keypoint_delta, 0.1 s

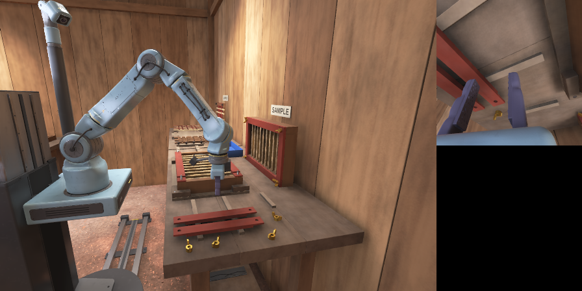R 0 310 686, 0 100 0, 4 0 100, 42. Base. Camera 391, 0 23 97, 100 0 0

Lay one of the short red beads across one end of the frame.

R495510470508500500493500499
